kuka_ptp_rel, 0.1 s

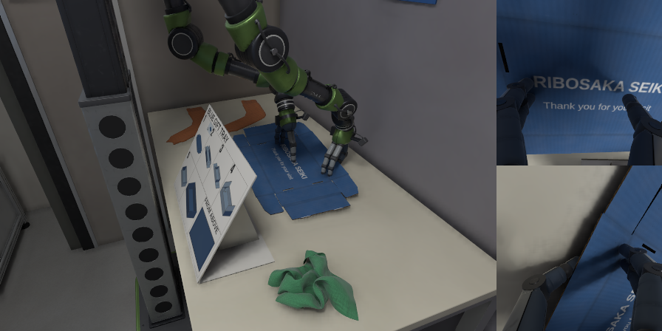R joints -11 23 37 16 -34 150, 553 -121 17, -18 -10 -98, -85 -49 21, 50, tips 0 -3 142, 12 62 148, -12 66 148. L joints -23 3 70 42 -63 94, 419 6 47, 0 0 -100, -5 -100 0, 125, tips 0 71 146, 12 -71 147, -12 -71 147. Torso joints 843. Base. Camera -3 -937 625, 24 81 -53, 95 -30 -4

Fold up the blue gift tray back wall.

R: GRIP(35.7)
L: GRIP(124.6)
